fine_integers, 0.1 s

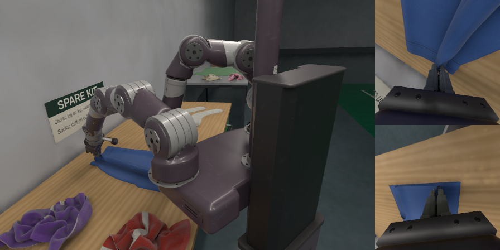R 297 32 867, 17 -21 -96, -59 76 -27, 7. L 713 208 852, 55 -11 -83, -55 70 -46, 8. Base. Camera -380 472 1401, 74 -56 -38, -62 -79 -5
29743,3178,86660,-9814,28588,-3868,718,71295,20751,85244,-9631,24300,-4390,756,0,0,0

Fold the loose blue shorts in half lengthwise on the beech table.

30781,1995,89454,-9863,28751,-3387,740,71622,20295,86305,-9577,24306,-4174,444,-7,10,0
